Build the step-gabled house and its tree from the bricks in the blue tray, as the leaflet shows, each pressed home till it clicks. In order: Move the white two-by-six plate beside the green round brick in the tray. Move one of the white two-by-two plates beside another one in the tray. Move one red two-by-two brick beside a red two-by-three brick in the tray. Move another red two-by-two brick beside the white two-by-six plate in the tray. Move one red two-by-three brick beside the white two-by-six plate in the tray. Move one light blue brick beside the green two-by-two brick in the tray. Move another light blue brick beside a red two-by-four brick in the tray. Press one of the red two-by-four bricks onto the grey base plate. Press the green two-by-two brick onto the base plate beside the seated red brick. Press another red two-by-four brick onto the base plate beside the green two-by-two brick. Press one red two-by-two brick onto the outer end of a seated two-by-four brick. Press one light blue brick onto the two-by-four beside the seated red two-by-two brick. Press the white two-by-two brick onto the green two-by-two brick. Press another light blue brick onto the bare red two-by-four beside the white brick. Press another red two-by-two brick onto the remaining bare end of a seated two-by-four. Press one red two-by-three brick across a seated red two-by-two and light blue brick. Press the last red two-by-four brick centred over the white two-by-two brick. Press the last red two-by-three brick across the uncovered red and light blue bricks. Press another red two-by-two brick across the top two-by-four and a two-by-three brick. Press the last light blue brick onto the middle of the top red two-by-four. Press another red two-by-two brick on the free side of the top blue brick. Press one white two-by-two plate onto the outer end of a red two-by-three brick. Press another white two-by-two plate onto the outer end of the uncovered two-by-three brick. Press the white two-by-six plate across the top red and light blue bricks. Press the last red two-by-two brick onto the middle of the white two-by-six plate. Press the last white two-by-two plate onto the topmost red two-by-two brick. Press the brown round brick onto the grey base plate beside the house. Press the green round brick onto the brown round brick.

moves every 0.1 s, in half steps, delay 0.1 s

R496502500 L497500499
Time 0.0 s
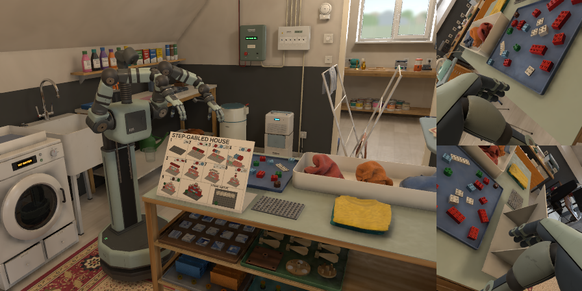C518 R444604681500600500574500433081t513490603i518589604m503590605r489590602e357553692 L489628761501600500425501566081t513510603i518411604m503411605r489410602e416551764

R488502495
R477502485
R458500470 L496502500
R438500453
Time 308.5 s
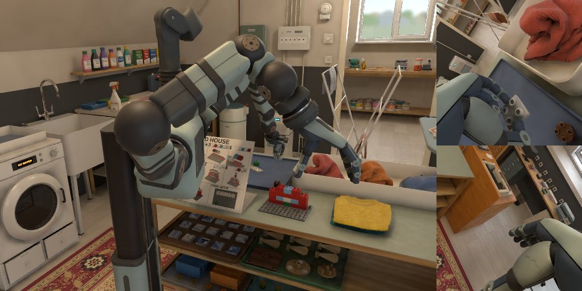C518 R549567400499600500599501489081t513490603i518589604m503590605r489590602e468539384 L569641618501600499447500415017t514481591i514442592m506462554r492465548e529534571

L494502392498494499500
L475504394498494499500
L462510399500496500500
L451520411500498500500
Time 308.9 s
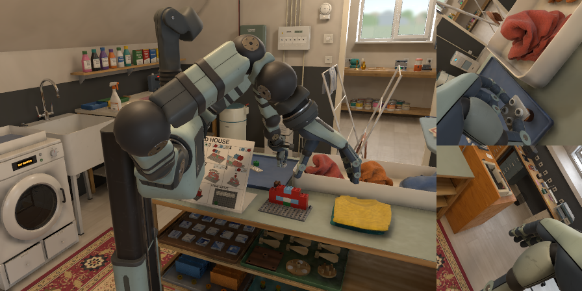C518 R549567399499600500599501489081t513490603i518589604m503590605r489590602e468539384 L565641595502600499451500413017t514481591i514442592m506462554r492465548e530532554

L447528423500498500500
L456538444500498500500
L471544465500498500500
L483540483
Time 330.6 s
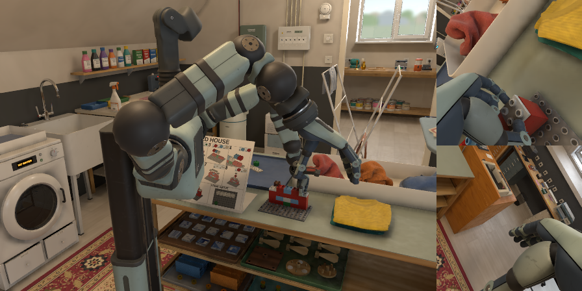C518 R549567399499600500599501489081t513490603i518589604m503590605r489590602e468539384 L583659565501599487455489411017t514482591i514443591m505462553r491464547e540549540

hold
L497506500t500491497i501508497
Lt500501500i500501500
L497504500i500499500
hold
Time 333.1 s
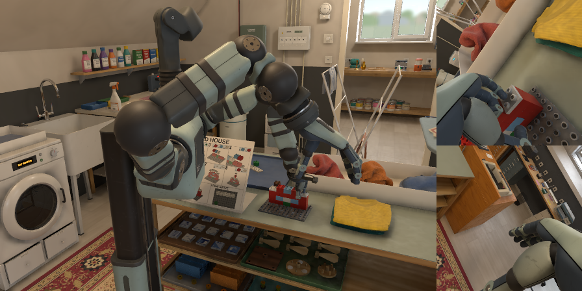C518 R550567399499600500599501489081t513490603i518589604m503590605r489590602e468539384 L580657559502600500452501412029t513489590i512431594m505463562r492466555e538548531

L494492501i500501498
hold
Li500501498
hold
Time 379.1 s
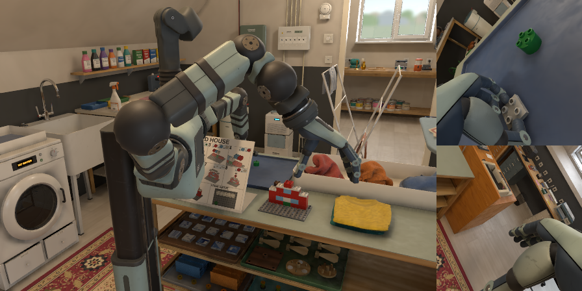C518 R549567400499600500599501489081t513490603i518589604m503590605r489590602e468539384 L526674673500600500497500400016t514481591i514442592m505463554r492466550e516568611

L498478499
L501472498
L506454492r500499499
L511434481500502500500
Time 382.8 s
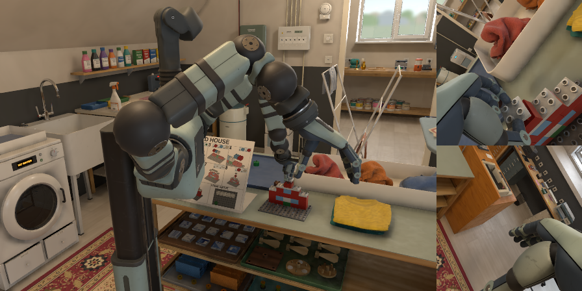C518 R549567399499600500599501489081t513490603i518589604m503590605r489590602e468539384 L570645573502600499453500412016t514481591i514442592m505463554r492464548e532536538

L493512503487500473500
L493514503490500480500
L496512502
L499508502
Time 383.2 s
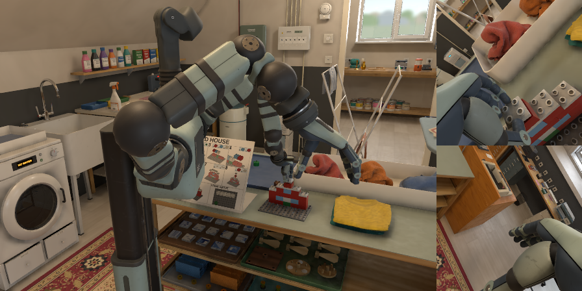C518 R549567399499600500599501489081t513490603i518589604m503590605r489590602e468539384 L569647573515599493453500412016t514481591i514442592m505463554r492464548e534537541

hold
hold
hold
L499510502t500495498i501506498
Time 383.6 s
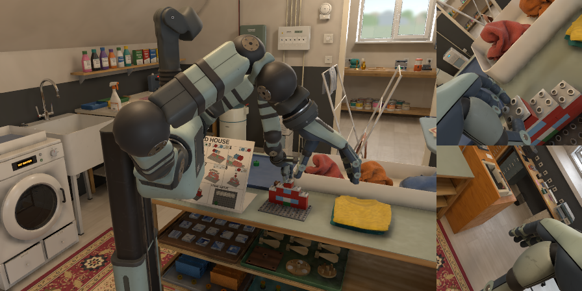C518 R549567399499600500599501489081t513490603i518589604m503590605r489590602e468539384 L569647573515599493453501412016t514481591i514442592m505463554r492464548e534537541

L499518502497500500500t500490496i501511495m500500501
L500520500496500502500t501484494i503517492m500499500
L500522500m500499499
L499520502t501484494r500500499
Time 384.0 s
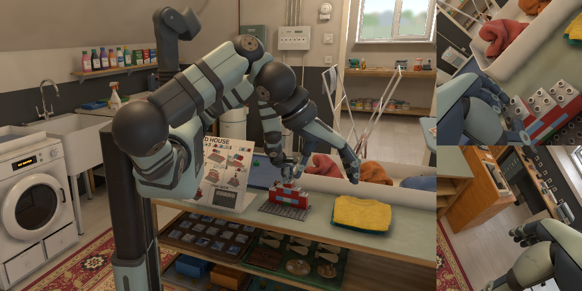C518 R549567399499600500599501489081t513490603i518589604m503590605r489590602e468539384 L569649572514599492453499412016t514481590i515441591m505462554r492464548e535538542

L500518500t501483494
L500512500
L502506501503500500500
L502504501
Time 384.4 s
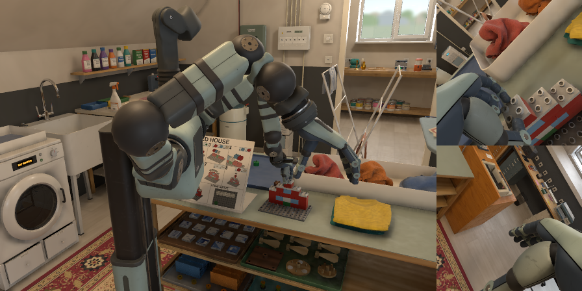C518 R549567399499600500599501489081t513490603i518589604m503590605r489590602e468539384 L570649573515599493453501412016t515481590i516442592m505462553r492464547e534538541

hold
hold
hold
L496504502t501487496i501513494m500500499
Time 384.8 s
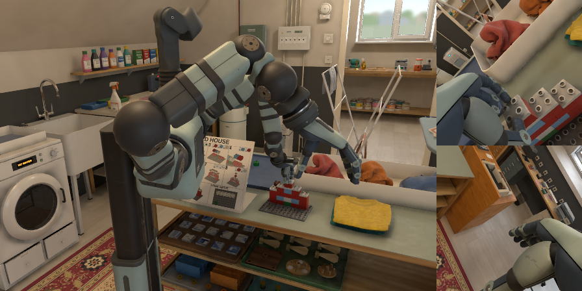C518 R549567399499600500599501489081t513490603i518589604m503590605r489590602e468539384 L570648573515599493453501412016t515481591i516442592m505462553r492464547e534538541

Lt500496499i500505499m500500499
L498502503t500501500i500499500m500500501
Lm500500501
L498502503t500502500
L499498502i500498500
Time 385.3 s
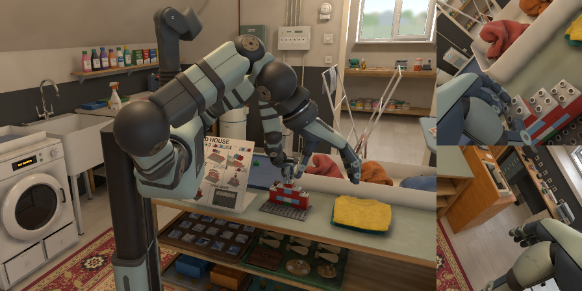C518 R549567399499600500599501489081t513490603i518589604m503590605r489590602e468539384 L570648573515599493453501412018t515482591i516441592m505462554r492464547e534538541

L499488502t500504500i500496500
L497480498502500501500t499506500i499493500m500501503r500501503
L489482485505502511500t498506500i498493500m500501506r500501504
L482488470509504519500m500501506r500501505
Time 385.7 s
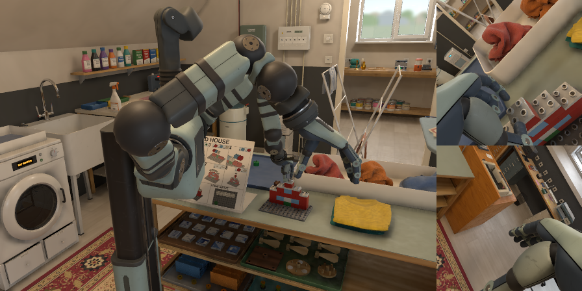C518 R549567399499600500599501489081t513490603i518589604m503590605r489590602e468539384 L569645571511599494453500412026t514488591i515435592m505463557r492465550e532534539

L484500471510504517500m500500505r500501505
L490510483506502512500m500500503r500501504
L496518495m500500502
L499522502
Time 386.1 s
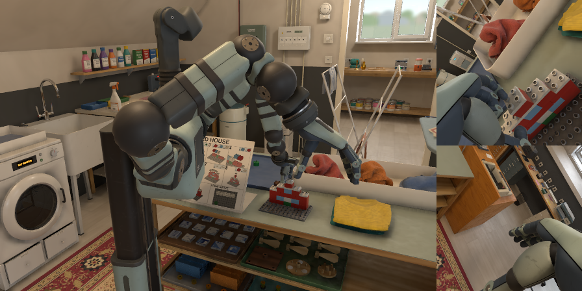C518 R549567399499600500599501489081t513490603i518589604m503590605r489590602e468539384 L566646567502600499451500413029t513489591i514432592m505463562r492466555e531535534

L498522503500500500500
L497520500
L496526499i499499501
L496530499
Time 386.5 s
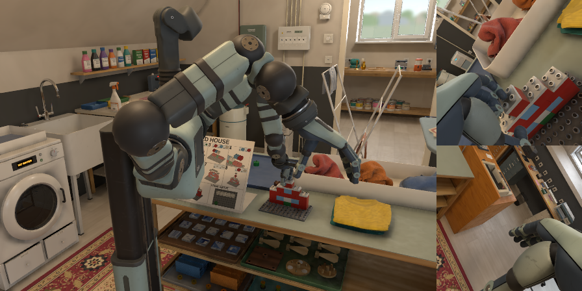C518 R549567399499600500599501489081t513490603i518589604m503590605r489590602e468539384 L567648567503600501451503413028t513489591i513433589m505463562r492466555e533538533

L496530499i499499503
L496524499
L494504498i499498505
L494486498
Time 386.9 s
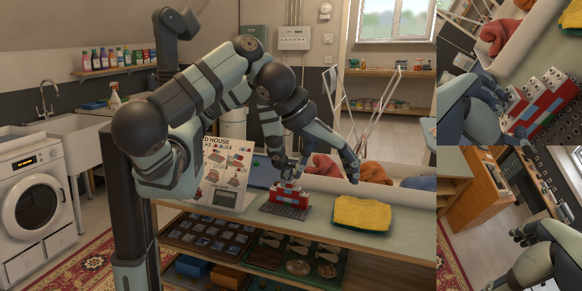C518 R549567399499600500599501489081t513490603i518589604m503590605r489590602e468539384 L567648567503600501451503413029t513489591i513432590m505463562r492466555e532538532

L494482501
L494484501
Li500501499
Li500501498
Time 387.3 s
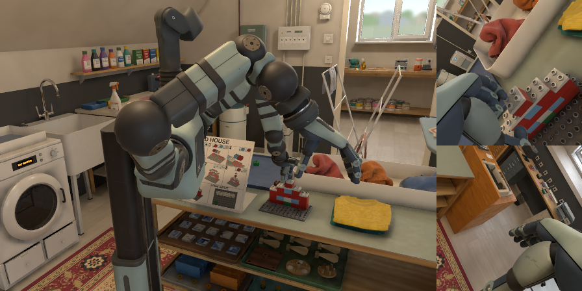C518 R549567399499600500599501489081t513490603i518589604m503590605r489590602e468539384 L566645567502600499451501413029t513489591i513431593m505463562r492466555e530534533

hold
hold
hold
hold
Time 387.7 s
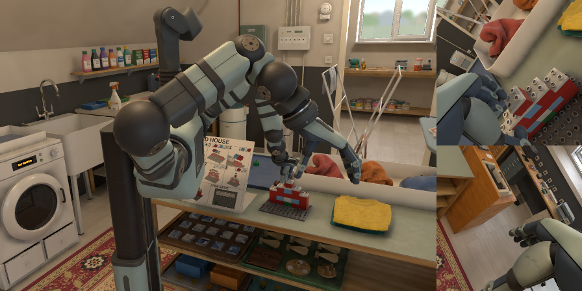C518 R549567399499600500599501489081t513490603i518589604m503590605r489590602e468539384 L566645567502600499451500413029t513489591i513432591m505463562r492466555e530534534

L499494502
L499488502
L497482500
L496480502
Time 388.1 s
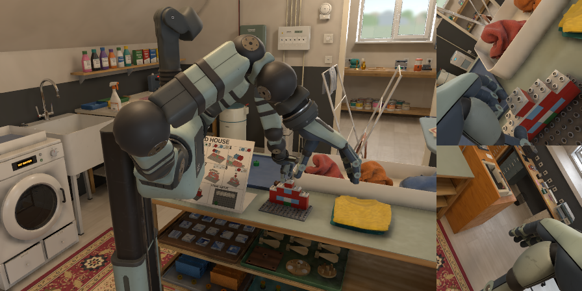C518 R549567399499600500599501489081t513490603i518589604m503590605r489590602e468539384 L566641566502600499451500413029t513489591i513432591m505463562r492466555e528532534

L499484502
L498490503
hold
hold
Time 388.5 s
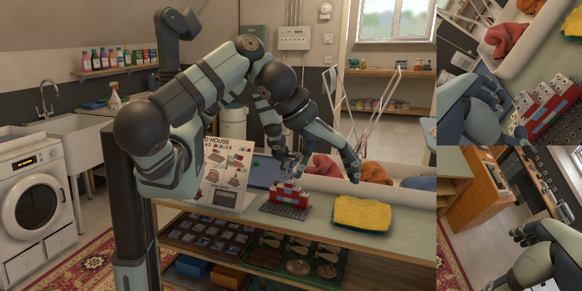C518 R549567399499600500599501489081t513490603i518589604m503590605r489590602e468539384 L566639566502600499451500413029t513489591i513432591m505463562r492466555e526530534

L499502502
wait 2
Lt501501503i500498505m500500504
Lt502506509i502491511m499498518
Lt500514512i503484512m499481535
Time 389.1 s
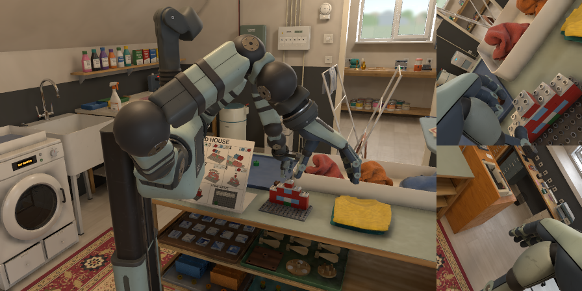C518 R549567399499600500599501489081t513490603i518589604m503590605r489590602e468539384 L566639566502600499451500413032t513491594i513428597m505464568r492466555e526530534

Lt499519509i504483507m500454537
Lt499515504i505491503m501455525
Lt501507501i504498501m501468509
Lt500503499i503499500m501483500
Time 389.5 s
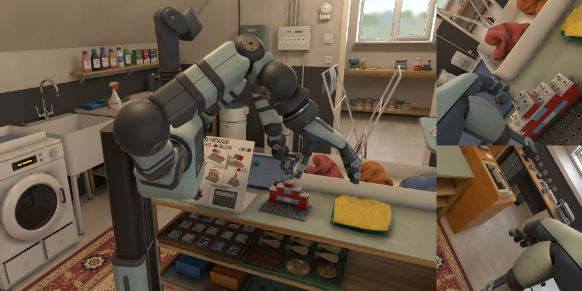C518 R549567399499600500599501489081t513490603i518589604m503590605r489590602e468539384 L566639566502600499451500413081t513510603i518412605m505419606r492466555e526530534

Lt500501500
hold
hold
hold
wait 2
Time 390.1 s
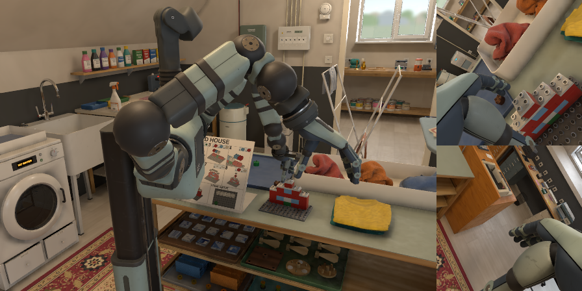C518 R549567399499600500599501489081t513490603i518589604m503590605r489590602e468539384 L566639566502600499451500413081t513511603i520411604m506410605r492466555e526530534

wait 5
L498500513500496500500t500494501i500505501m500502500
L499500526500490500500t500491501i500509501m500506500
L499500549500482500500t500488501i500511501m500509500
L499504570500476500500t500489500i500511500m500510500
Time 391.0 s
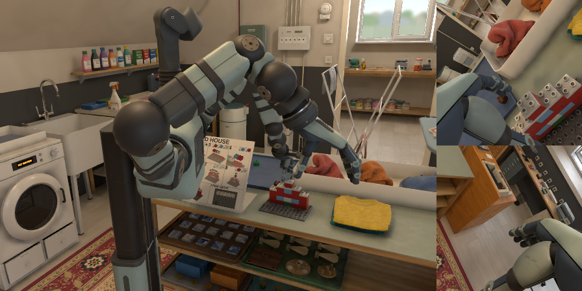C518 R549567399499600500599501489081t513490603i518589604m503590605r489590602e468539384 L566638572502600500458500409072t513502604i520420605m505416605r492466555e527530537

L497508589500470500500t499489500i500510500m500511500
L499512600502464501500t499494500i500505500m500511500
L499516605500462503500t500494500i500505500m500507500
L498520602500464500500t500496500i500504500m500505500
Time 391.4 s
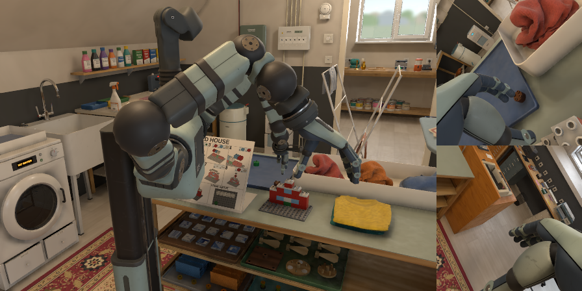C518 R549567399499600500599501489081t513490603i518589604m503590605r489590602e468539384 L566640592501600500482500402051t512492604i520429605m505428605r492466555e532534549

L498530599500464500500i500501500m500501500
L497540596502462501500t501487499i500506500m500506500r500500499
L497554586502464501500t500499500i500501500m500502500r500500501
L499564570502466501500t500493500i500505500m500505500r500499500
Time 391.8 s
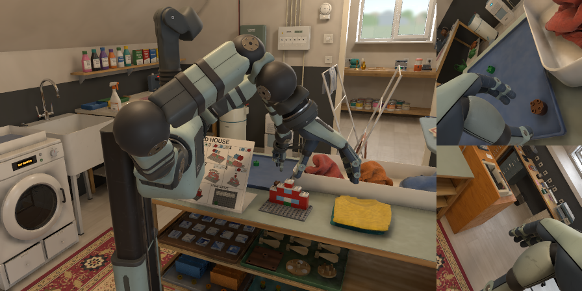C518 R549567399499600500599501489081t513490603i518589604m503590605r489590602e468539384 L566649612500600500509500400038t513484604i520434605m505433605r492466555e538544562

L498564548500472500500t500505500i500499500m500499500r500500501
L499558526500478500500t500504500m500499500
L496544512500484500500
L498530503501488498500
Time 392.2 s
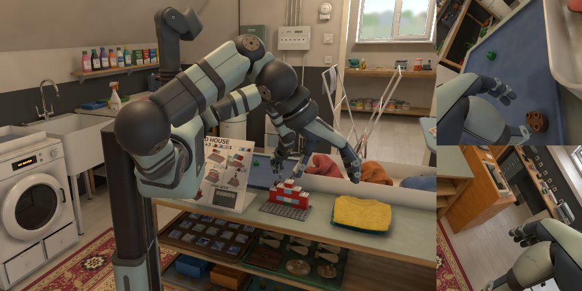C518 R549567400499600500599501489081t513490603i518589604m503590605r489590602e468539384 L566661620500600500528500404043t513488604i520433605m505432605r492466556e543557568

L497516500i500499500
L497506500500498500500
hold
hold
hold
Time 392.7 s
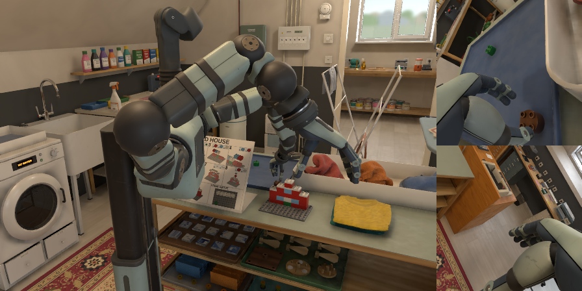C518 R549567399499600500599501489081t513490603i518589604m503590605r489590602e468539384 L566663620500600500529500404044t513489604i520432605m505432605r492466556e543559568

hold
L498502499
L500502497
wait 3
L496506499
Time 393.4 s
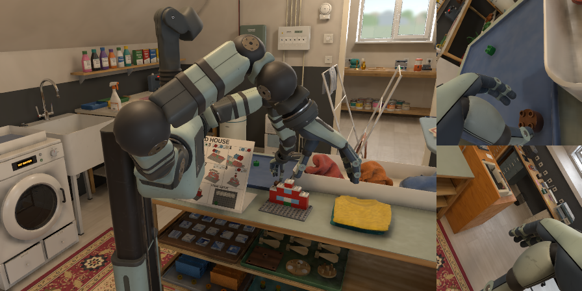C518 R549567399499600500599501489081t513490603i518589604m503590605r489590602e468539384 L566663619500600500529500404044t513489604i520432605m505432605r492466556e543559568

L492510497500502500500
L492520497
L494526498
L496526499
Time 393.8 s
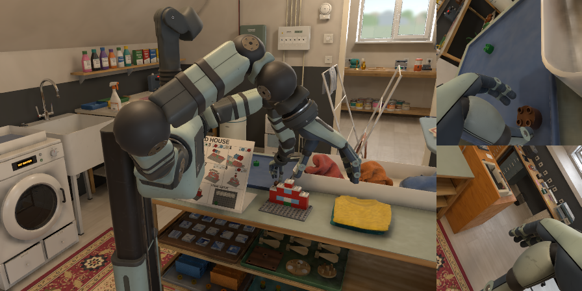C518 R549567399499600500599501489081t513490603i518589604m503590605r489590602e468539384 L565666619500600500528500404044t513489604i520432605m505432605r492466556e544562568

L498522499
L497518500
L497512500
hold
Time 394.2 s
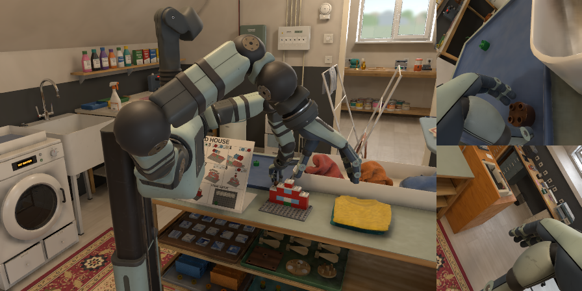C518 R549567399499600500599501489081t513490603i518589604m503590605r489590602e468539384 L565670619500600500529500404044t513489604i520432605m505432605r492466556e545565568

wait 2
Lt500496500i500503500m500503500
Lt500495500i500505500m500505500
Lt500495500i500505500
Lt500496500i500505500m500505500
Lt500496500i500505500m500505500
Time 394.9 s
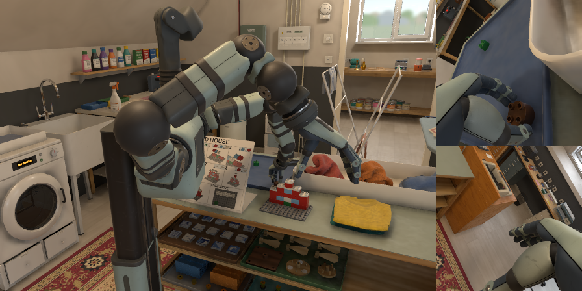C518 R549567399499600500599501489081t513490603i518589604m503590605r489590602e468539384 L565670618500600500529500404035t513484604i520437605m505437605r492466556e545565568

Lt500496500i500505500m500505500
Lt500496500i500505500m500505500
Lt500501500i500501500m500505500
Lt500499500i500501500m499500500
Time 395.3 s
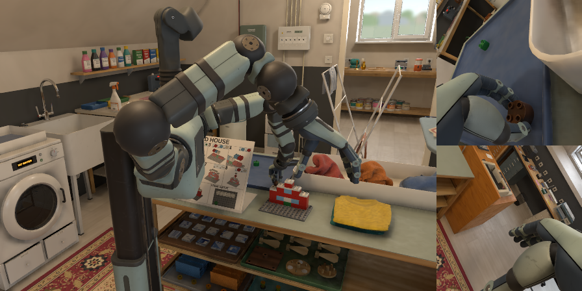C518 R549567399499600500599501489081t513490603i518589604m503590605r489590602e468539384 L565670618500600500529500404028t513482605i520441606m505442605r492466556e545565568

Lt500492498i500504499m500502499r500500499
Lt501483496i499508498m500505498r500500497
Lt502480495i499510497m500508497
L499502502t502482495
